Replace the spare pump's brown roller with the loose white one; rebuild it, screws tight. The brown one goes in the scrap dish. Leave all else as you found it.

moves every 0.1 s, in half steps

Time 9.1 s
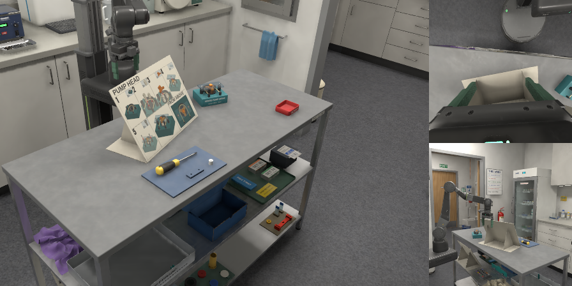C533 R420672633500600500553500585110e402580718

R499498503
E491501
E468502
R501500502 E435505
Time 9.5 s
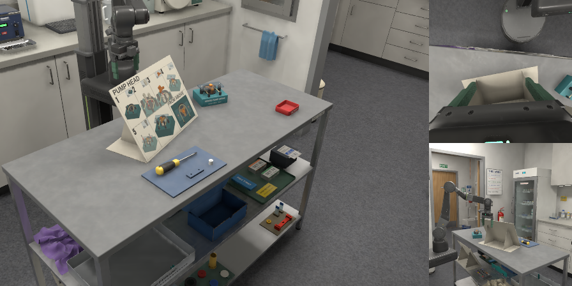C533 R420672633500600500553500585110e402580718

E401508
E375510
E361511
E362510
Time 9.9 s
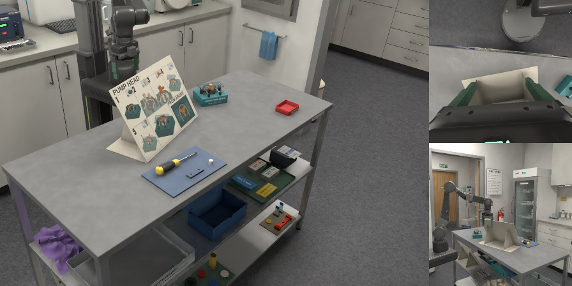C533 R420672633500600500553500585110e402580718

E377509
E404507
E440505
hold
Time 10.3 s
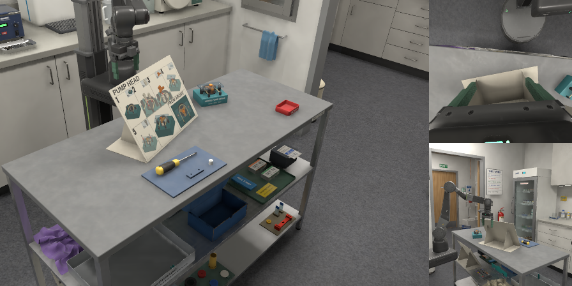C533 R420672633500600500553500585110e402580718

hold
hold
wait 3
R500498502
R500490502e500490500
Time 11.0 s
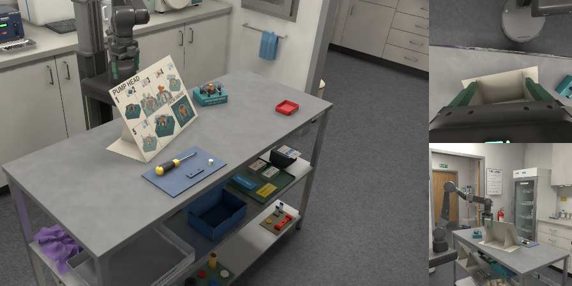C533 R420672633500600500553500585110e402580718

R500474502e500474500
R500458502e500460500
R500452502e500456502
R500452502e498456502
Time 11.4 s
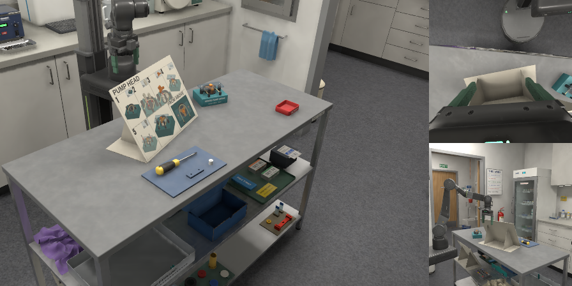C533 R420664633500600500553500585110e402573718

R500458502e500458500
R500472502e500466498
hold
hold
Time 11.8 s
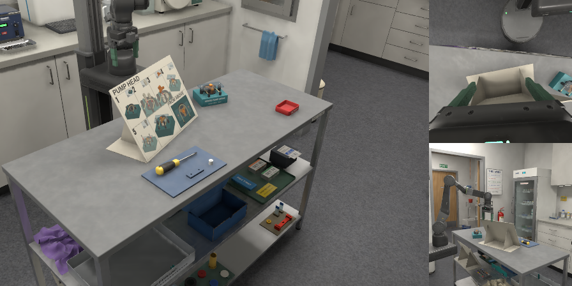C533 R420658633500600500553500585110e402566717

hold
hold
hold
hold
B498497501
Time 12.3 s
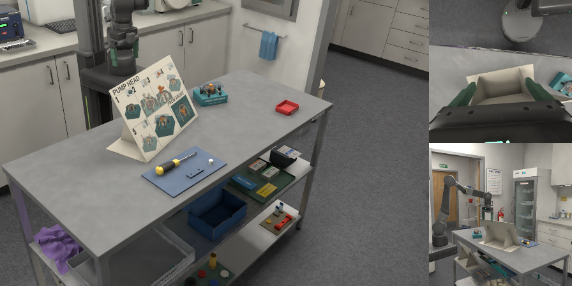C533 R420658633500600500553500585110e402567718

B496492503
B494487505
B492483507
B490479508
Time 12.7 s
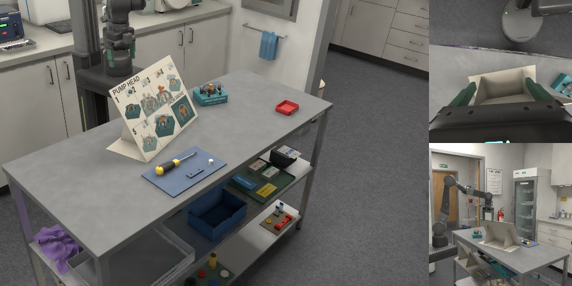C533 R416658630500600500551500586110e398567715

R498498502 B488474510
B486470512
B483466514
B482462515
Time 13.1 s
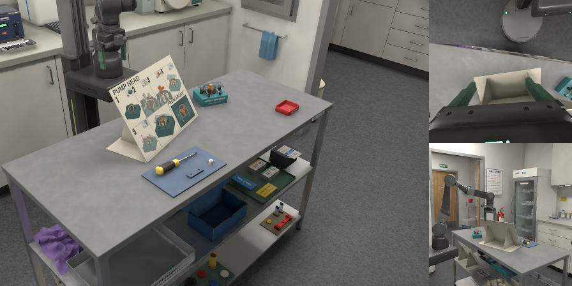C533 R408658624500600500548500588110e388567708

B480458516
B479454517
B477451519
B476448521
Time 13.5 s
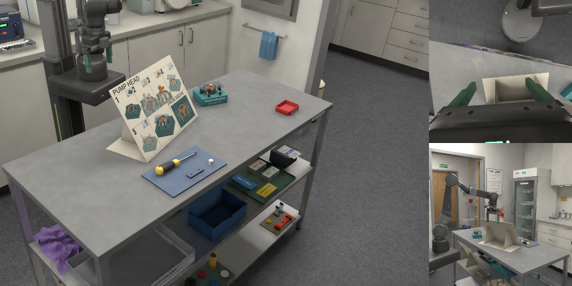C533 R396658613500600500543500590110e372567697

B474445522
B473442522
B472440523
B471438524
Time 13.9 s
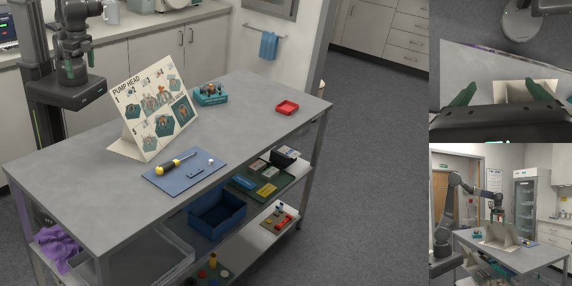C533 R383658599500600500537500593110e353567681

B470436525
B470434526
B469433526
B469432526
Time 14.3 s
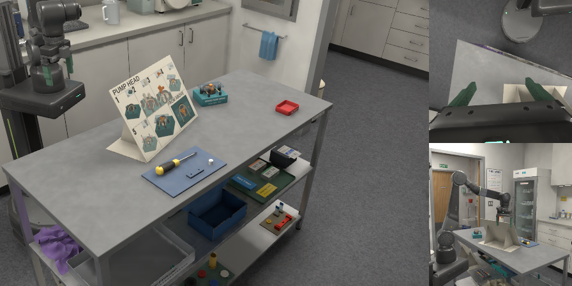C533 R370658584500600500530500595110e333567662

B468431527
B468431527
B468431527
B469432526
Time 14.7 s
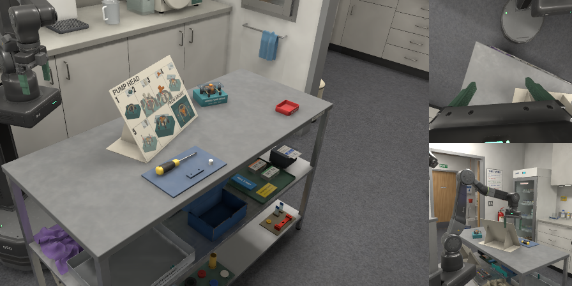C533 R355658563500600500522500598110e313567640

B469432526
B469433526
B470434526
B471436525
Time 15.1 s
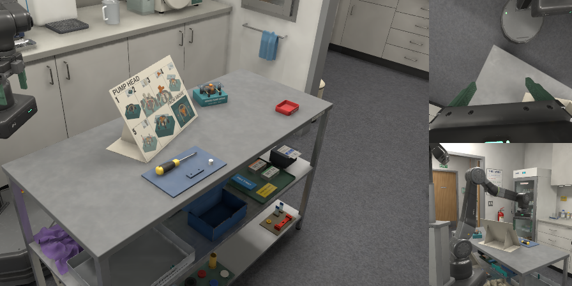C533 R345658546500600500515500599110e296567617

B471438524
B472440523
B473443523
B475445522
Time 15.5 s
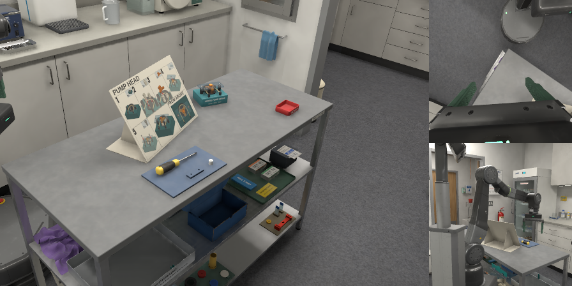C533 R335658527500600500508500600110e281567595

B476448520
B477451519
B479455518
B480459516
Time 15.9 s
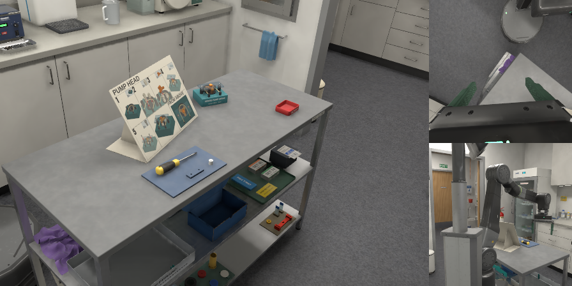C533 R328658511500600500502500600110e271566577

B482462514
B484466513
B486470512
B488475510
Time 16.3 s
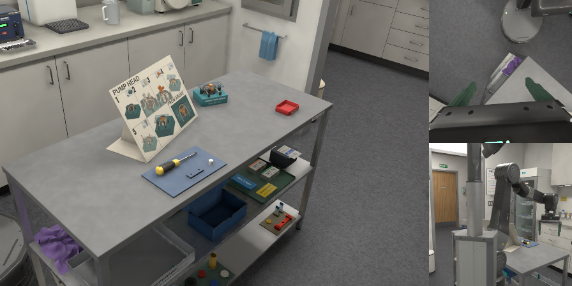C533 R324658500500600500498500600110e264566563

B490479508
B492484507
B494488505
B496492503
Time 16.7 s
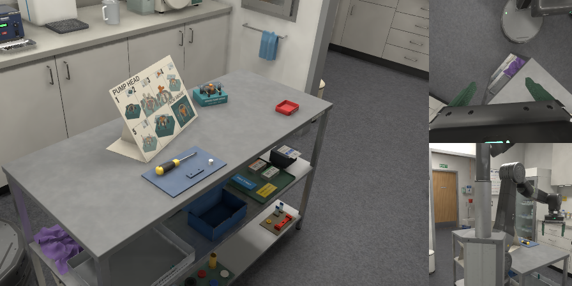C533 R323658496500600500496500600110e261566557

hold
B500498501
B500496503
B499492506
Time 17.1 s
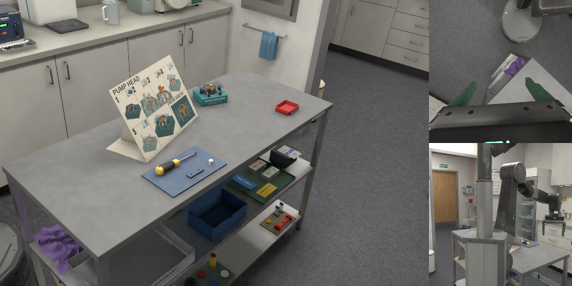C533 R323658495500600500495500600110e261566555

B499488508
B499484510
B499481513
B498478515
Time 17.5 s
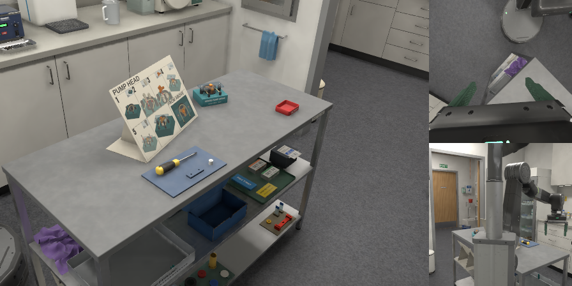C533 R326658491500600500492500600110e261567550

B498475517
B498471519
B498468521
B498465524
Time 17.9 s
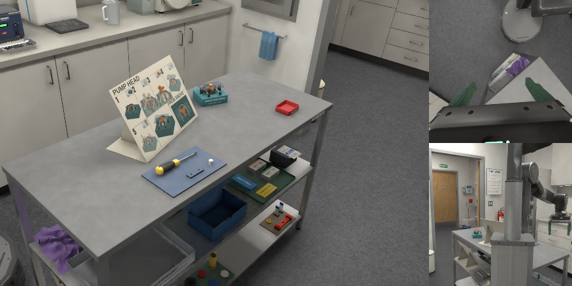C533 R330658484500600500486500599110e262567540

B498461526
B498458528
B498456529
B497453531
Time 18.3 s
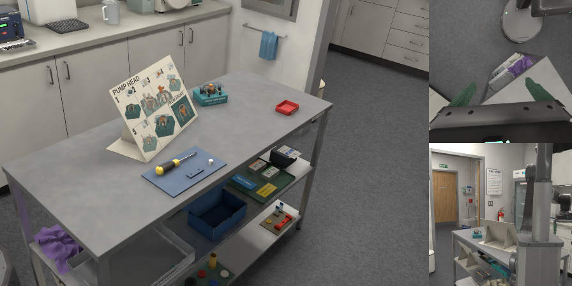C533 R337658475500600500478500597110e265567525

B497450534
B497447536
B498445537
B498443538
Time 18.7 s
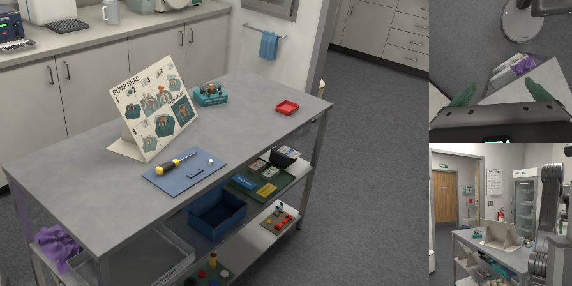C533 R347658465500600500467500594110e269567507

B497440540
B497438542
B497436543
B497434544
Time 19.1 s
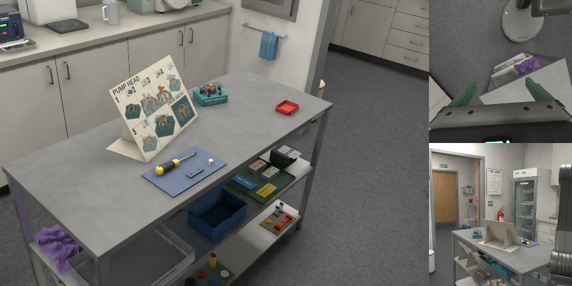C533 R359658454500600500455500590110e277567487

B497432545
B497431546
B497429547
B498428549
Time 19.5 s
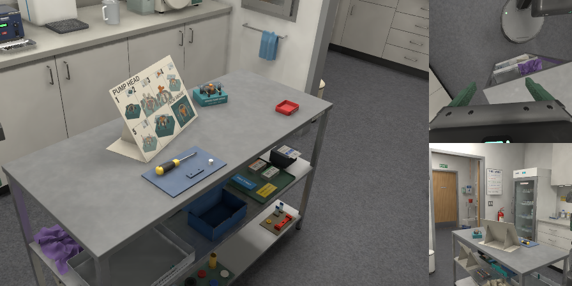C533 R373658445500600500445500583110e289567465

B498426550
B497425550
B497425550
B497424551
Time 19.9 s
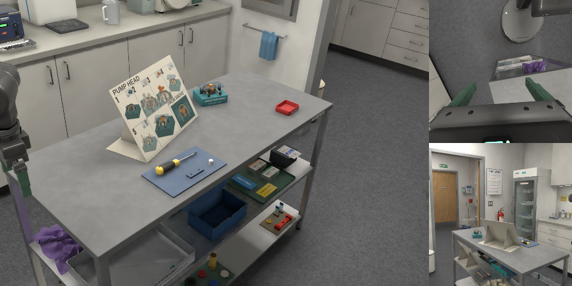C533 R393658436500600500432500573110e305567444

B497423551
B497423551
B498423552
B498423552
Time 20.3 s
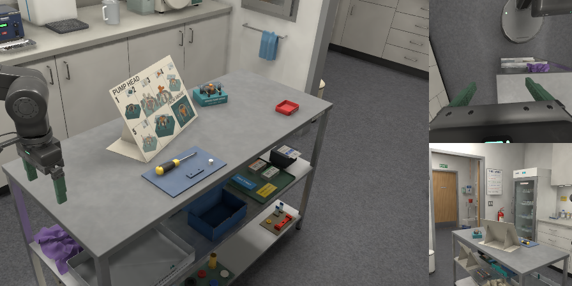C533 R413658430500600500421500561110e325567425

B497423552
B497423551
B497423551
B497424551
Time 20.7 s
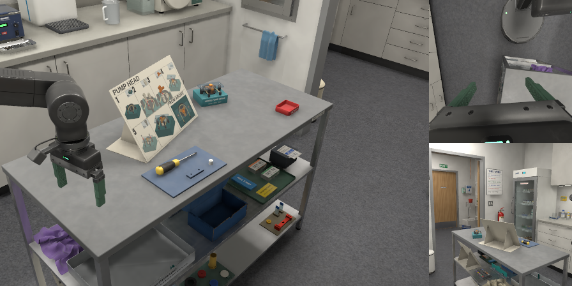C533 R434658428500600500413500549110e347567409

B497424551
B498425550
B498426549
B497428548
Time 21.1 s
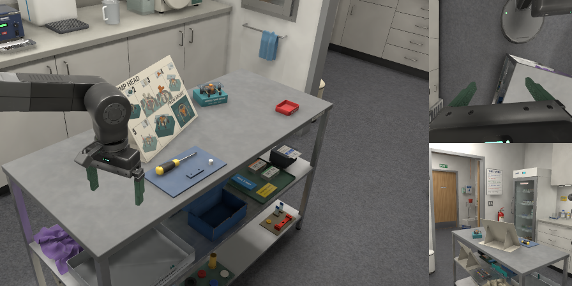C533 R452658429500600500407500537110e371567397

B497429548
B497431547
B497432546
B497434544
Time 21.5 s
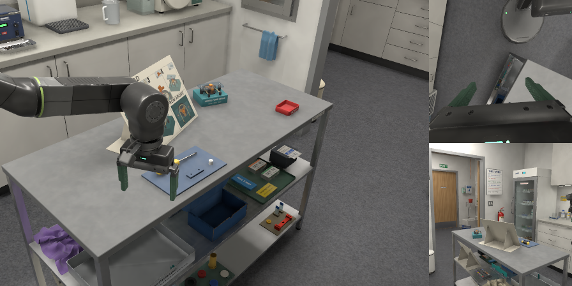C533 R472658432500600500402500522110e395567389

B498436543
B498438542
B497440540
B497442538
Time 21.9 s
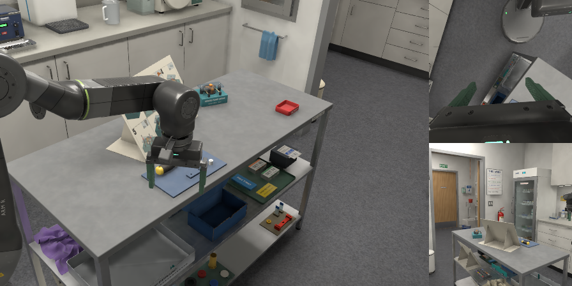C533 R488658438500600500400500509110e417567385

B497444537
B497447536
B497450534
B498453532
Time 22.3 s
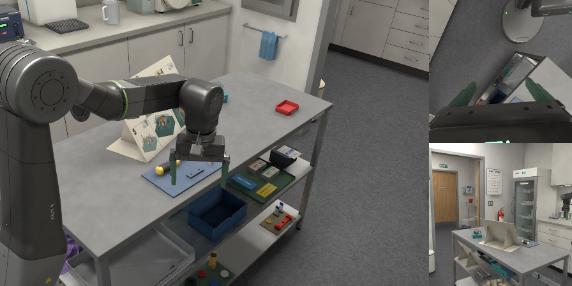C533 R500658444500600500400500499110e436566384

B498455530
B498458528
B498461526
B498464524
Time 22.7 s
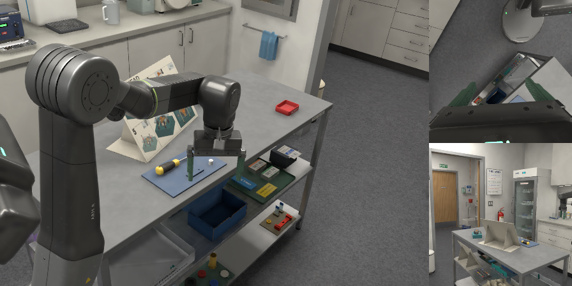C533 R509658449500600500400500491110e451566384

B498468522
B498471519
B498474517
B498477515
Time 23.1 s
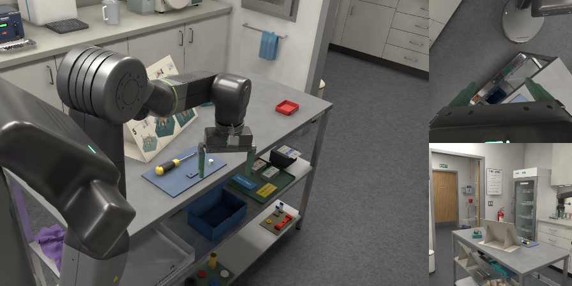C533 R515658453500600500401500485110e462566385

B498481513
B499484511
B499488508
B499491506
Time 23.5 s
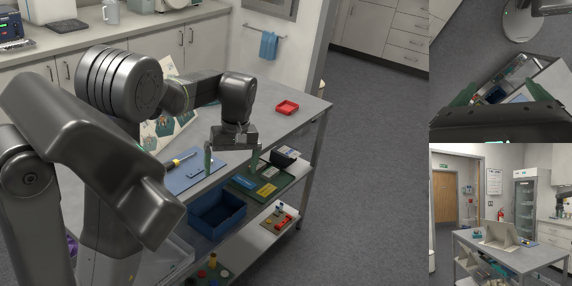C533 R519658456500600500402500482110e467566386

B500495504
B500497502
B501497501
B502493502
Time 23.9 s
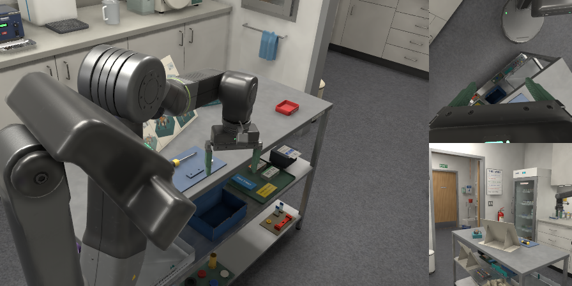C533 R520658457500600500402500481110e469566386

B504487505
B505481507
B507476509
B508472511
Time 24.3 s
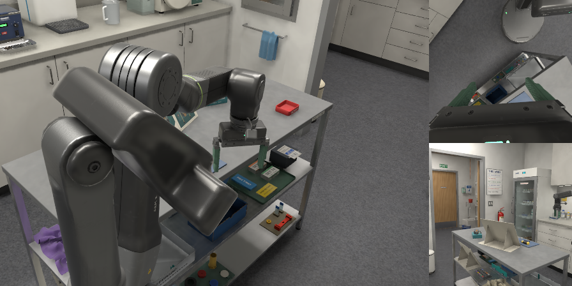C533 R525658462500600500402500479110e475567390

B510467512
B511462514
B512458516
B513454518
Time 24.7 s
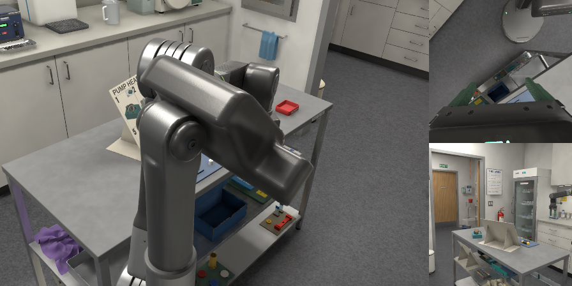C533 R536658473500600500403500475110e488567398

B515450519
B516446520
B517443522
B518440523
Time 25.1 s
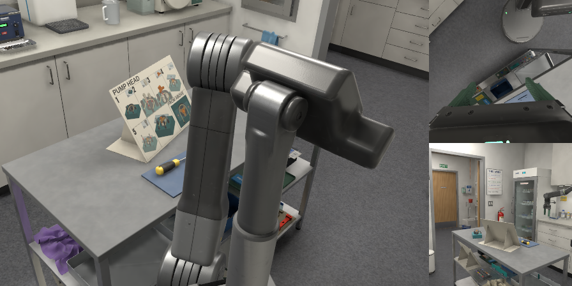C533 R550658489500600500405500469110e506567411

B519437524
B520434525
B521432526
B521431526
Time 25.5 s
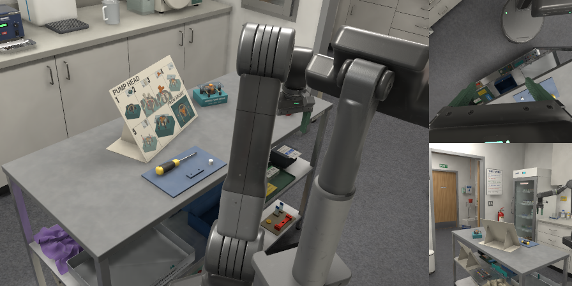C533 R565658509500600500408500462110e527567428

B521430527
B522429527
B522428527
B522427527
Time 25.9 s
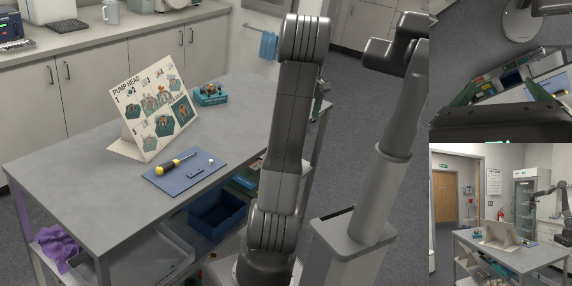C533 R578658530500600500411500455110e548567449

B522428528
B522429527
B521430527
B521431526
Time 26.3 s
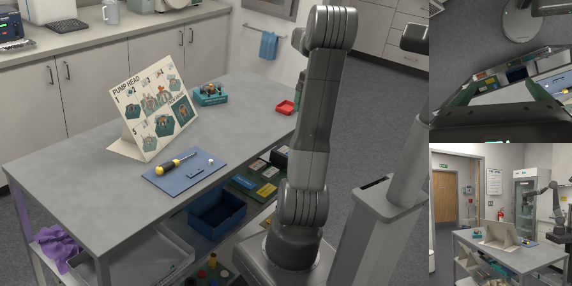C533 R593658557500600500415500447110e568567471

B520433526
B520435525
B519437524
B518439522
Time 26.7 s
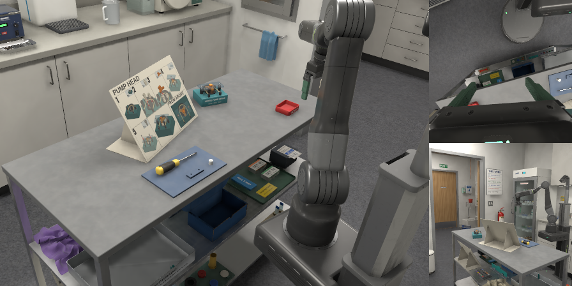C533 R601658578500600500419500442110e585566493

B517443521
B516447521
B515450519
B513454517
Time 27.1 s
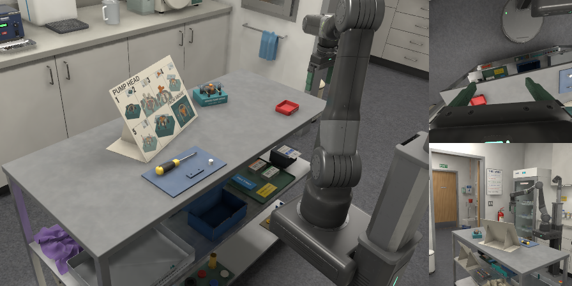C533 R609658599500600500423500436110e597566511

B512458516
B511463515
B510467513
B508472510
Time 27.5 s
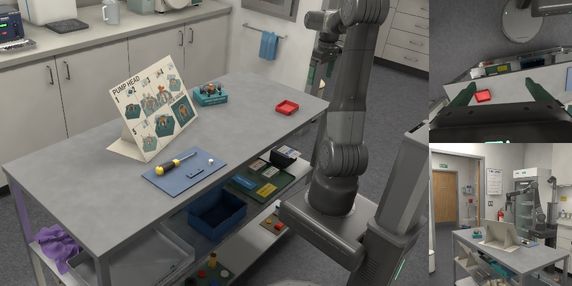C533 R613658613500600500426500433110e605566525

B506477508
B505482507
B504487505
B502492503
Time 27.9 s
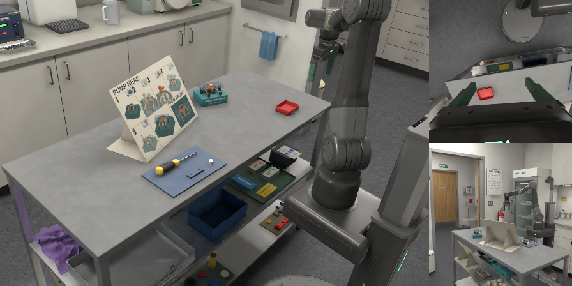C533 R614658619500600500427500432110e609566532

hold
hold
hold
hold
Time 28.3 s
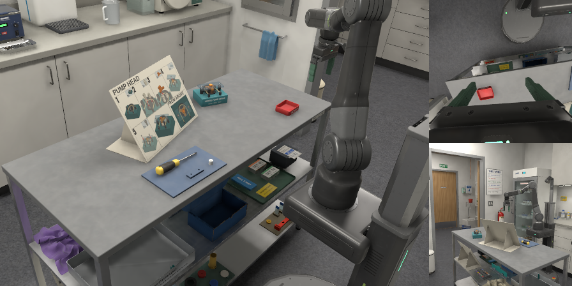C533 R615658619500600500427500432110e609566533

hold
E511499
E535498
E568497
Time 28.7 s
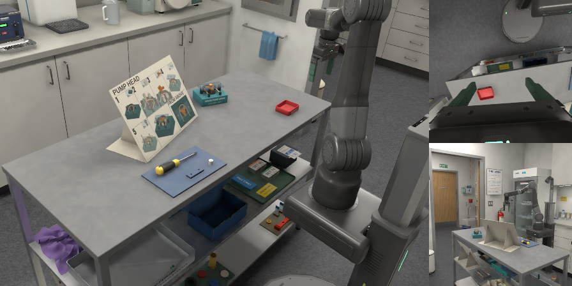C533 R615658619500600500427500432110e609567533

E601495
E626494
E640493
E640494
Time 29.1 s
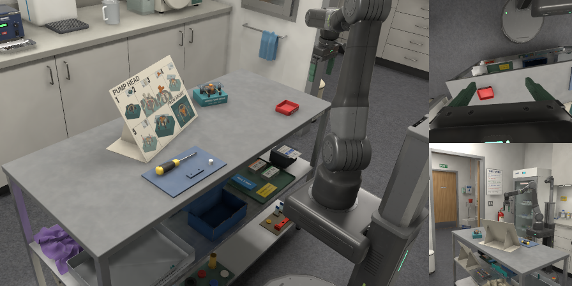C533 R615658619500600500427500432110e609567533

E627494
E601495
E566497
hold
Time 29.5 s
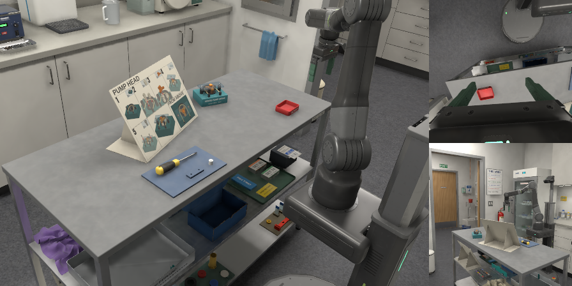C533 R615658619500600500427500432110e609567533

hold
hold
hold
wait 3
B505497500
